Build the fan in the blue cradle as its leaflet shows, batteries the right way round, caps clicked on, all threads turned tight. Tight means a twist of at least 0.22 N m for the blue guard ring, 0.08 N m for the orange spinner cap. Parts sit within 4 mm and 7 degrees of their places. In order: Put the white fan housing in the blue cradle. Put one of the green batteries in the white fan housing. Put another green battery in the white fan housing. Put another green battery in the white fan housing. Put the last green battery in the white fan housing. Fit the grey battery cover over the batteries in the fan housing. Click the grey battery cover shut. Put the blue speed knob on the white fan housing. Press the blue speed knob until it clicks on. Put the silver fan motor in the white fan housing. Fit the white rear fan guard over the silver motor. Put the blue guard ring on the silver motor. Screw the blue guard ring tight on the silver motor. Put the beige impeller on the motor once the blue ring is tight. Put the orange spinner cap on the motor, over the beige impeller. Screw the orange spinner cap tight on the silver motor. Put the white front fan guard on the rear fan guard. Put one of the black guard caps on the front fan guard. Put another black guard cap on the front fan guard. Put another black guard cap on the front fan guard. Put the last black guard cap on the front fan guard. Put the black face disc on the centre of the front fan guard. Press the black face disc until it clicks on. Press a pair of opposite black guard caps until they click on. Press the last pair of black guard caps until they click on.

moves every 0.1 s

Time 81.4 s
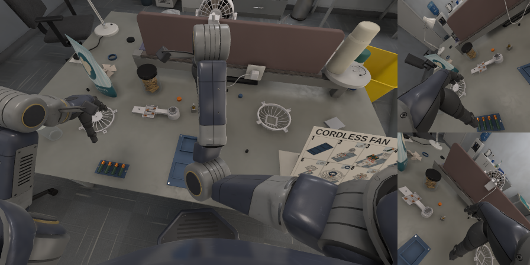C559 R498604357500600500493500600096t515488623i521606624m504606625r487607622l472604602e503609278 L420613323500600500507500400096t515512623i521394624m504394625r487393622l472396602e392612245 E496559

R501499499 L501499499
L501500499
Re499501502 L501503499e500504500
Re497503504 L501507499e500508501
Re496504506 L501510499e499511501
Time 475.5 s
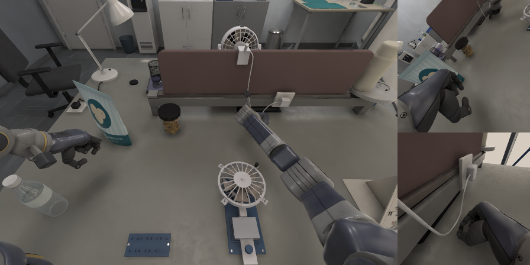C548 R568655406495582557600500508002t516533624i516557625m506544573r490540565l478539559e567606300 L413616323500600500457500410010t518470606i518435608m507457574r490460566l479461560e372553228 E500548

R501492496i500497499m500500497r500500497
R501485492m500500497r500500497l500501498
R502479486m500500497r500501498
R504476481500499500500t500504500i501496499r500501498e518506489
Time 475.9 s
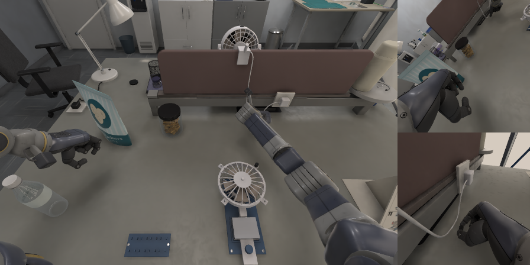C548 R569649403495582557600500508002t516534624i516558625m506544570r490540562l479540556e571608297 L413616322500600500457500410010t518470606i518435608m507457574r490460566l479461560e372553228 E500548

R508475477500497500500e523508483
R512475472500494500500e526512476
R518475466500490500500i500495499m500500499l500500499
R521476462499488500500t501506498i501494498r500501499
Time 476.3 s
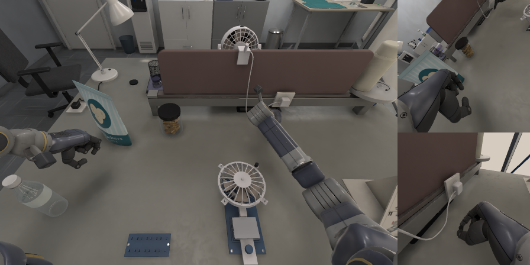C548 R573638391490582557599500517002t515534625i516557625m506544569r490541561l479540555e582614286 L413616322500600500457500410010t518470606i518435608m507457574r490460566l479461560e372553228 E500548

R523476461500487500500t501507498i501493498m500500498
R524477461500487500500t501508498i501492498m500500498r499501498l500500498e522512459
R524480460500487500500i501493498m500500497l500501498e519510458
R524483459500486500500r500501498e514510456
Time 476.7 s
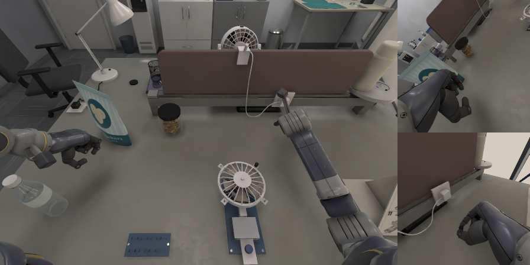C548 R583629374480582554594499535001t515534624i516557626m506544566r490542559l478541553e591620268 L413616323500600500457500410010t518470606i518435608m507457574r490460566l479461560e372553228 E500548

R525488457499486501500
R526491457499486501500
R526493457500485500500
R525495458500485500500e499506458
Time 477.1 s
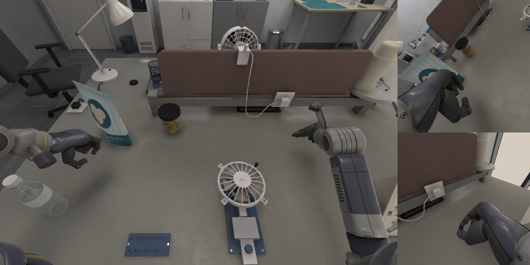C548 R594624355469582548584500555001t515534625i516557626m506544565r490543558l478541553e592624248 L413616323500600500457500410010t518470606i518435608m507457574r490460566l479461560e372553229 E500548

R522497462500488500500t501507498e500502466
R518497469500490500500
R513498479500493500500i500494498
R508498487500495500500t501505499i500496499m500500501r500499501
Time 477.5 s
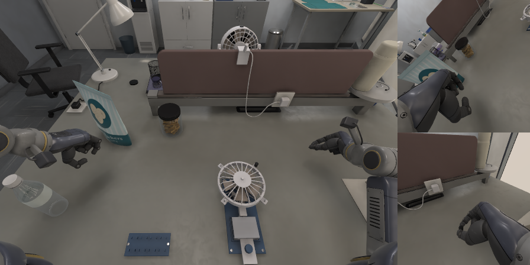C548 R601623342462582543575499567001t516534625i516557626m506544565r490543558l478541553e592625237 L413615323500600500457500410010t518470606i518435608m507457574r490460566l479461560e372553229 E500548

R504499493m500500502l501499501
Rr500499502l501499502
Rm500500502
R500500499
hold
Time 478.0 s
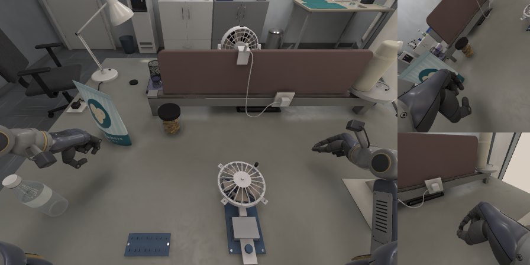C548 R602623340461582542573500568002t516534625i516558626m507544568r490542560l479540554e592625235 L413615323500600500457500410010t518470606i518435608m507457574r490460566l479461560e372553229 E500548

hold
R501500500 L500479500
L501459502e503482500
L502457501e504480501
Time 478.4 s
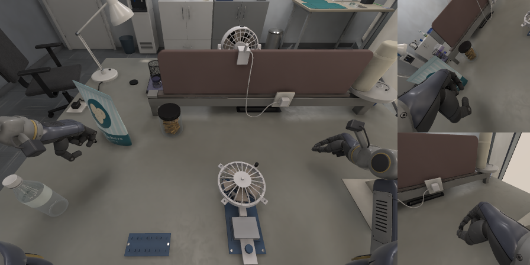C548 R602623340461582542573500568002t516534625i516558626m507544568r490542560l479540554e592625236 L413604324500600501457500410010t518470606i518435608m507457574r490460566l479461560e372549228 E500548

R501499499 L502466501
R501499499 L501476501500499500500
L500485500e500499502
L500492499e499503502
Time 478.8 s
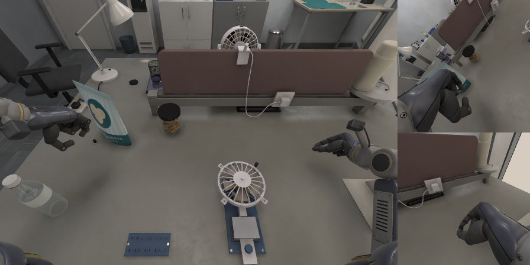C548 R603623340461582542573500568002t516534625i516558626m507544568r490542560l479540554e592625236 L413595324499600500458500409010t518470606i518435608m507457574r490460566l479461560e373545229 E500548

hold
hold
hold
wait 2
Le498510503
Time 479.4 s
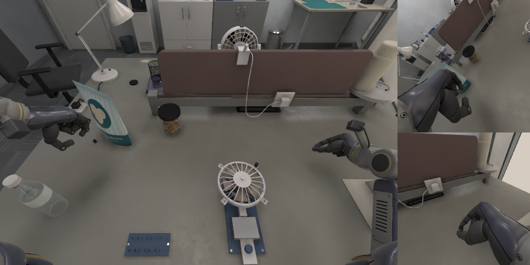C548 R603623340461582542573500568002t516534625i516558626m507544568r490542560l479540554e592625235 L413595324499600500458500409010t518470606i518435608m507457574r490460566l479461560e373546229 E500548

Le496520505
Le496521505
hold
hold
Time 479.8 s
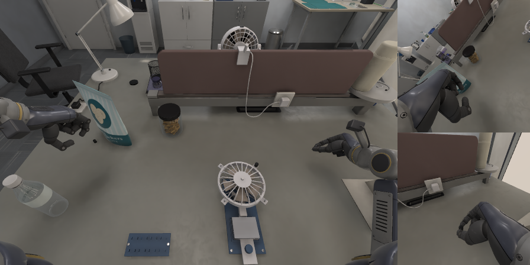C548 R603623340461582542573500568002t516534625i516558626m507544568r490542560l479540554e592625235 L414595324500600500458500409010t518470606i518435608m507457574r490460566l479461560e372553230 E500548

hold
B499501500
B495506500
R500499499 B488514501
B479523501
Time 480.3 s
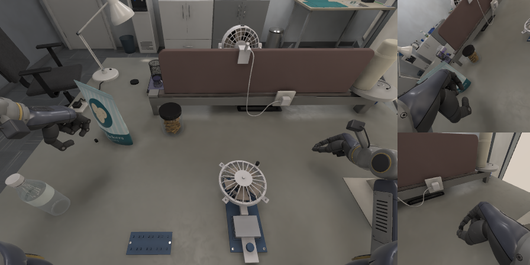C548 R602624340460582542573500568002t516534625i516558626m507544568r490542560l479540554e590625234 L413595324499600500458500409010t518470606i518435608m507457574r490460566l479461560e370553228 E500548

L495500496500500499500 B472532502
B466539502
B461544502
L500500500 B459547502
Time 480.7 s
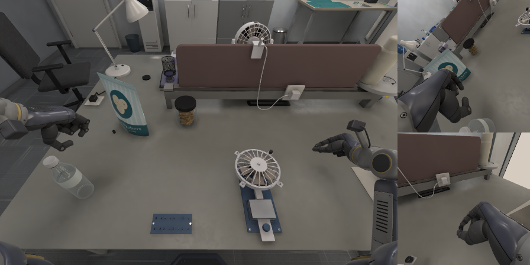C548 R603623340461582542573500568002t516534625i516558626m507544568r490542560l479540554e591625235 L413595324500600500458500409010t518470606i518435608m507457574r490460566l479461560e371553229 E500548

B459547503
B460546503
B462543502
B467538502
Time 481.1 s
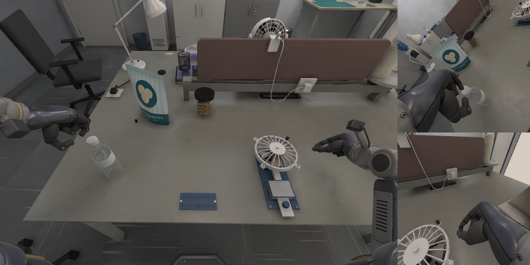C548 R603623341461582542573499568002t516534625i516558626m507544568r490542560l479540554e592625236 L414595324500600500458500409010t518470606i518435608m507457574r490460566l479461560e372553230 E500548

B473531502
B480522501
B488513501
hold
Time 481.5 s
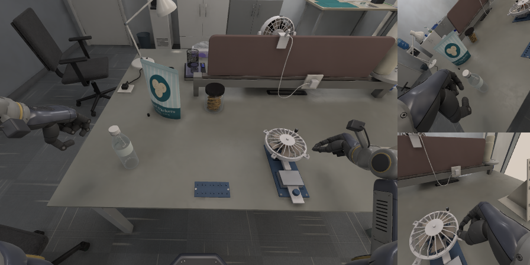C548 R603623341461582543573499568002t516534625i516558626m507544568r490542560l479540554e593625236 L414595324500600500458500409010t518470606i518435608m507457574r490460566l479461560e372553231 E500548

hold
hold
hold
hold
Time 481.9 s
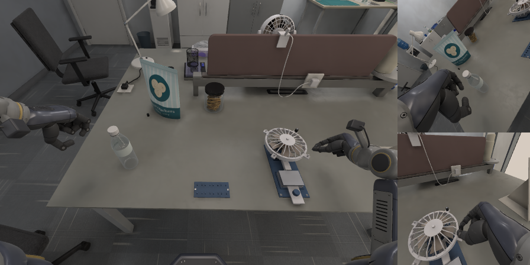C548 R603623340461582542573500568002t516534625i516558626m507544568r490542560l479540554e591625235 L413595324500600500458500409010t518470606i518435608m507457574r490460566l479461560e371553230 E500548

R499498498500500500500
hold
hold
hold
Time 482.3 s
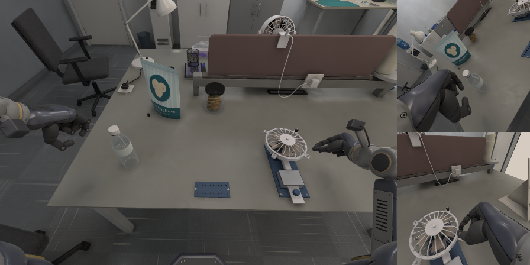C548 R603623340461582542573500568002t516534625i516558626m507544568r490542560l479540554e592625236 L414595324500600500458500409010t518470606i518435608m507457574r490460566l479461560e371553230 E500548

hold
R498507498
R497514498
R498515499
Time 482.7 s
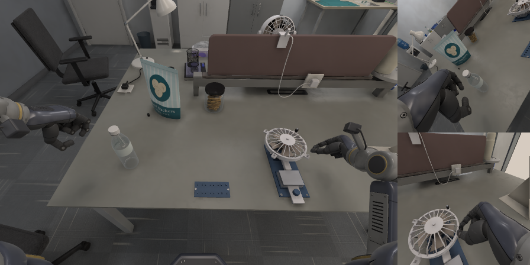C548 R602626340461582542573500568002t516534625i516558626m507544568r490542560l479540554e589627235 L414595324500600500458500409010t518470606i518435608m507457574r490460566l479461560e371553230 E500548

R500512499
R500509499
R500505499
R500502499
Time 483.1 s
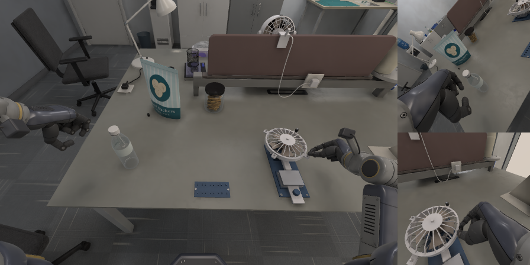C548 R602630340461582542573500568002t516534625i516558626m507544568r490542560l479540554e586629234 L414595324500600500458500409010t518470606i518435608m507457574r490460566l479461560e371553230 E500548

hold
hold
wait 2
R500501499
R500504499e494503502
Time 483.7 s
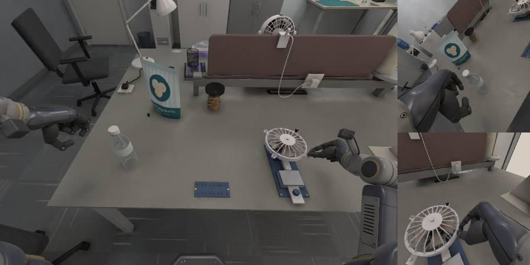C548 R602631340461582542573500568002t516534625i516558626m507544568r490542560l479540554e586629234 L414595324500600500458500409010t518470606i518435608m507457574r490460566l479461560e371553230 E500548

R500504499e491505503
R500503499e492504504
R500503499
R500503499
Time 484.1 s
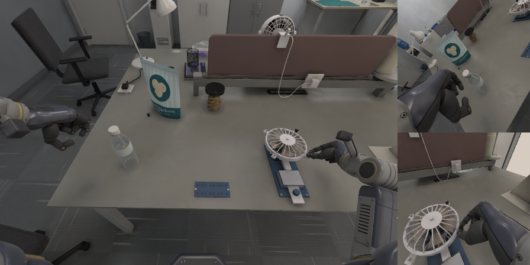C548 R602633340461582542573500568002t516534625i516558626m507544568r490542560l479540554e582631235 L414595324500600500458500409010t518470606i518435608m507457574r490460566l479461560e372553230 E500548

R500502499
R500502499
hold
hold
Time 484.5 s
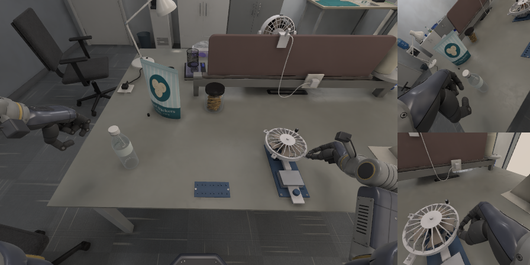C548 R602634340461582542573500568002t516534625i516558626m507544568r490542560l479540554e581631235 L414595324500600500458500409010t518470606i518435608m507457574r490460566l479461560e372553230 E500548

hold
R501501499t500502499i500497499
R501502499t500499500i500499500
Rt500498500i500502500
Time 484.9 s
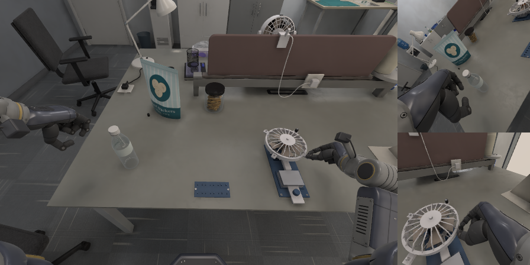C548 R602634340461582542573500568003t516533625i516558626m507544568r490542560l479540554e581631235 L414595324500600500458500409010t518470606i518435608m507457574r490460566l479461560e372553230 E500548

Rt500498500i499503500
R500495499t500497500i499504500
R500489499t500493500i499508500m500500502r500500502l500500501
R500481499t500496500m500499503r500499503l500499502
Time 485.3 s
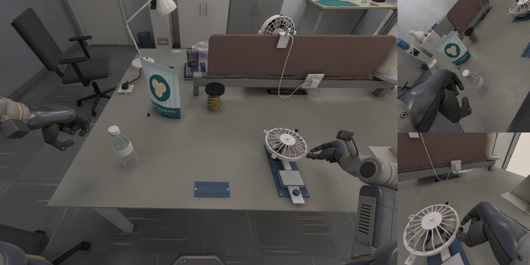C548 R602631340461582542573500568011t516528625i515564626m507544569r490541561l479540555e582630235 L414595324500600500458500409010t518470606i518435608m507457574r490460566l479461560e372553230 E500548

R500477499m500499504r500499504l500499504
R500484499m500499503r500499503
Rm500500502
Rm500500502r500500502l500500502
hold
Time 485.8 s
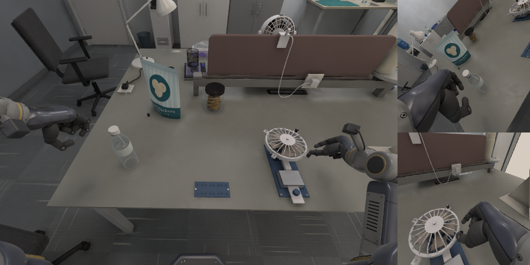C548 R602626340461582542573500568013t516527625i515567626m507543573r490540565l479539559e587628237 L414595324500600500458500409010t518470606i518435608m507457574r490460566l479461560e371553230 E500548

hold
Lt500503504i499496505m499500504
Lt500514514i498484514m499496521
Lt501525518i503469517m498475543
Lt499534513i505468511m498452545
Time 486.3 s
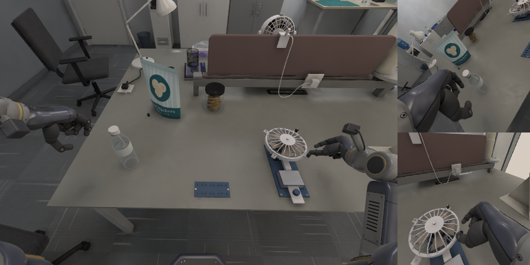C548 R602626340461582542573500568013t516527625i515567626m507543574r490540566l478539560e587628237 L414595324500600500458500409033t518483619i516418623m505453596r490460566l479461560e371553230 E500548

Lt499529504i505479502m500442529
Lt497517499i505490499m502463509
Lt498507498i503495499m502479501
hold
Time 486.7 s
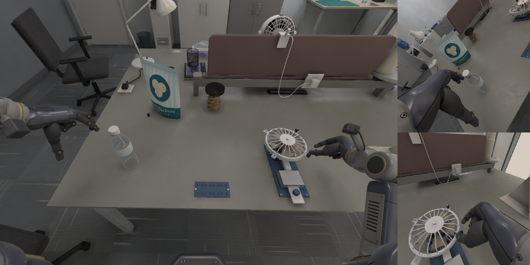C548 R602626340461582542573500568013t516527625i515567626m507543574r490540566l478539560e587628237 L414595324500600500458500409096t516511623i522397625m505399625r490460566l479461560e371553230 E500548

R500499499500499499500 L501499500t499497501i501503501m501503500
R496494496500491495500 L515499511500496500500t500488501i500511501m500511499
R490488492500481491500 L532498526500491500500t500484501i500512501
R487488489500475488500e517489493 L542498534500489500500i500511500m500512500e502483555
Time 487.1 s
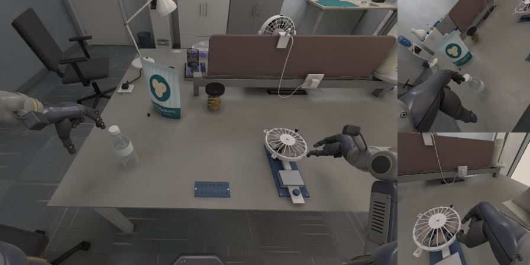C548 R600624339461584538566496575013t516527625i515567626m507543574r490540566l478539560e589627236 L418595328500600500462500408087t515504625i524403626m506403625r490460566l479461560e372549239 E500548

R486490488500473486500e518488492 L543498536500489500500t500490499i500510499m500512500e505499562
R485489488500472486500 L542499535501489500500t500487500i500511500m500512500e509506563
R484489488500472486500 L541502534501488500500t500485500i500511500m500512500e515507563
R484490487500471486500 L539510532501489500500t500487500i500512500m500512500e520516561
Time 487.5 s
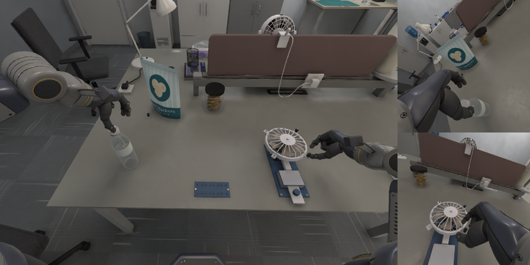C548 R593619333469593522524486596013t516527625i515567626m507543574r490540566l478539560e597621233 L438595346500600500480500402054t515486624i524418626m506418625r490460566l479461560e376549266 E500548

R484491487500471487500 L537519531500490500500t500490500i500512500m500512500e524517556
R483492488498473486500 L535526529500490500500t500499500i500505500m500504500e527512549
R483494488495475484500 L534529528501490500500t500497500i500502500m500502500r500500499l500500499
R484495489494478484500 L534532528501490500500t500498500i500504500m500504500r500500501l500501500
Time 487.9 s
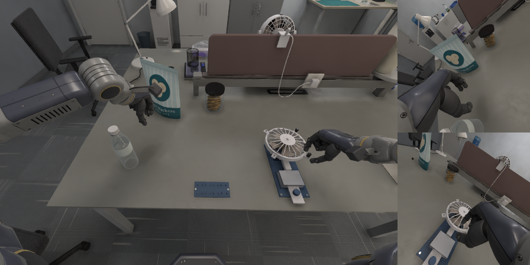C548 R586616327484598508480489597013t516527625i515567626m507543574r490540566l478539560e605613235 L454605359500600500495500400037t515479624i524427626m506427625r490460566l479461560e387555288 E500548

R487496491495482487500 L533532528501491500500t500496500r500500501
R491498493496487491500 L533532528500491500500t500499500i500502500m500501500r500500501
R494499495498491494500 L533532528500490500500t500493499i500503499m500502499r500500498l500499498e543514533
R496499497499495497500 L530528524501491500500t500499500i500501500m500501500r500500499l500499500
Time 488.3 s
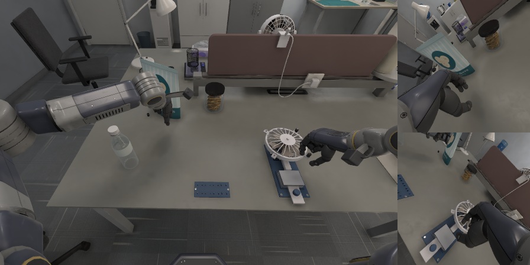C548 R583615324499600500459499591013t516527625i515567626m507543574r490540566l478539560e610608239 L469620372500600499509499400030t515475624i524431625m506431625r490460566l479461560e404562304 E500548

L524523520501493500500t500496499i500503499m500503499r500500499l500499499
L516517514500495500500t500502500i500499500m500500501r500500501l500500501
L509511509500497500500i500499500
L504505504501498500500
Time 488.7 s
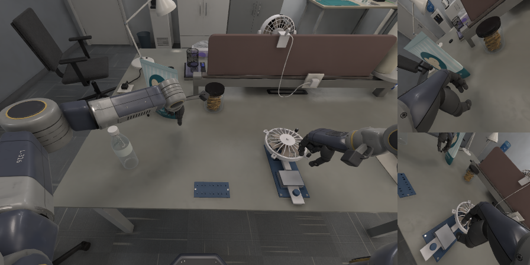C548 R582616324500600500457500590013t516527625i515567626m507543574r490540566l478539560e610607239 L477628379500600499517499401027t515474624i524432625m506432625r490460566l478461559e416567310 E500548

hold
hold
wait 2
R499499499
R498499499 L498499499
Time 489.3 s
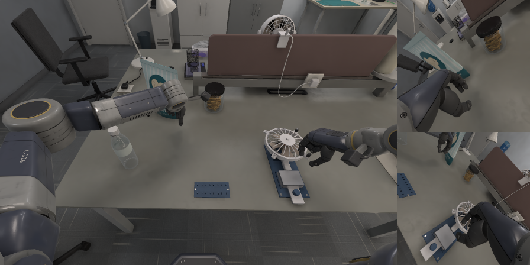C548 R582616324500600500457500590013t516527625i515567626m507543574r490540566l478539560e610607239 L478628379500600500518500402028t515474624i524431625m506432626r490460566l478461560e416567310 E500548

hold
hold
R499499499
hold
B501502500
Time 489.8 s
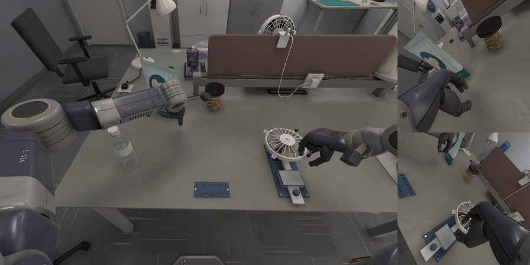C548 R582615324500600500457500590013t516527625i515567626m507543574r490540566l478539560e610607239 L477628379500600500518500402028t515474624i524431625m506432626r490460566l478461560e416567310 E500548

B505509500
B510520499
B516532498
B522542498
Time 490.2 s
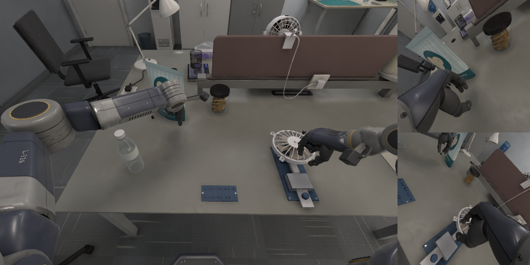C548 R581616324500600500457500590013t516527625i515567626m507543574r490540566l478539560e611607239 L476628380499600500518500402028t515474624i524431625m506432626r490460566l478461560e417567309 E500548

B526550498
B528554498
B528554497
B527552497
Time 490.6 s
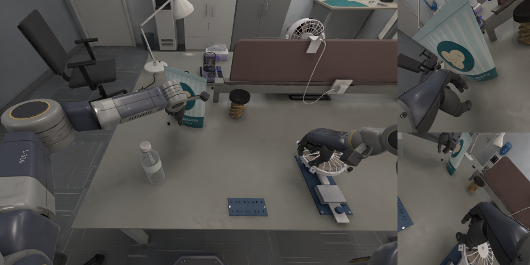C548 R582615324500600500457500590013t516527625i515567626m507543574r490540566l478539560e611607239 L477628379500600500518500402028t515474624i524431625m506432626r490460566l478461560e417567310 E500548

B525548498
B522542498
L500499499 B517532498
B511521499
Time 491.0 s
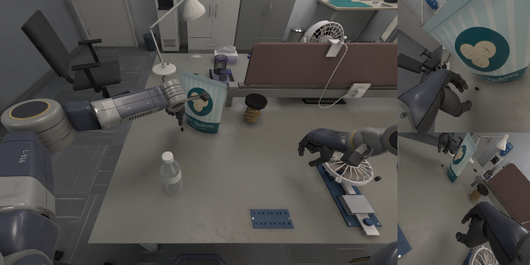C548 R583615323500600500457500590013t516527625i515567626m507543574r490540566l478539560e613607238 L478628379500600500518500402028t515474624i524431625m506432626r490460566l478461560e419567308 E500548

B504509500
hold
hold
hold
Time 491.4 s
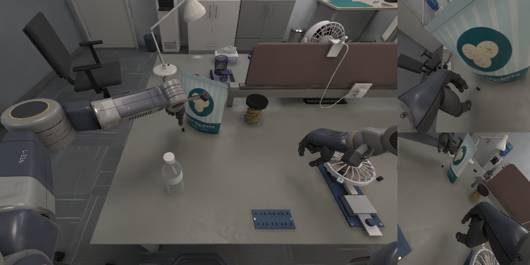C548 R582615324500600500457500590013t516527625i515567626m507543574r490540566l478539560e610607239 L477628380499600500518500402028t515474624i524431625m506432626r490460566l478461560e415567310 E500548

hold
hold
hold
hold
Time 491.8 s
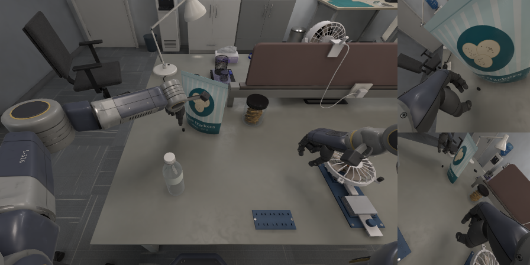C548 R582615324500600500457500590013t516527625i515567626m507543574r490540566l478539560e611607239 L477628379500600500518500402028t515474624i524431625m506432626r490460566l478461560e416567310 E500548

hold
hold
L500518511
L501535522
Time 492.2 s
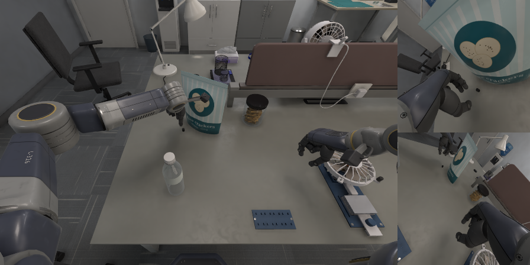C548 R582615324500600500457500590013t516527625i515567626m507543574r490540566l478539560e611607239 L478633383500600500518500402028t515474624i524431625m506432626r490460566l478461560e418569311 E500548

L501537522
L501529518e517514503
L500520512
L500512507
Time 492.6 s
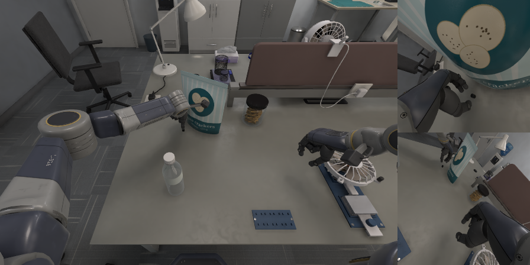C548 R582615324500600500457500590013t516527625i515567626m507543574r490540566l478539560e610607239 L478645390500600500518500402028t515474624i524431625m506432626r490460566l478461560e425576312 E500548

L499506503
hold
L499499500
hold
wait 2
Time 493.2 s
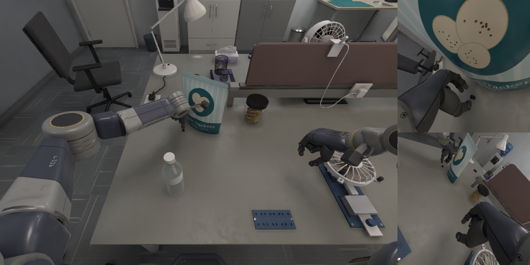C548 R582615324500600500457500590013t516527625i515567626m507543574r490540566l478539560e611607239 L478646391500600500518500402028t515474624i524431625m506432626r490460566l478461560e426577312 E500548

L500508499
L500517500
L499518500
L498514499
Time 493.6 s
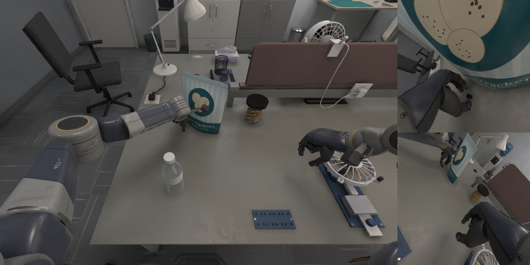C548 R582615324500600500457500590013t516527625i515567626m507543574r490540566l478539560e610607239 L478651391500600500518500402028t515474624i524431625m506432626r490460566l478461560e428580312 E500548

L499509499
L499506499
L500503499
hold
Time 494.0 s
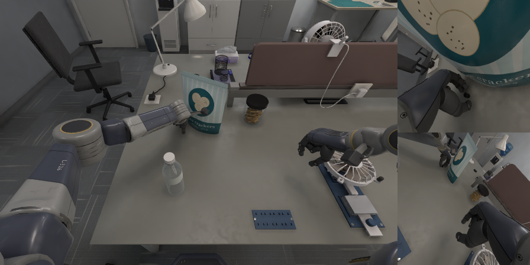C548 R582615324500600500457500590013t516527625i515567626m507543574r490540566l478539560e611607239 L478655391500600500518500402028t515474624i524431625m506432626r490460566l478461560e428582311 E500548

L499499499
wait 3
Lt500496500i500504500m500506499
hold
Li500504500
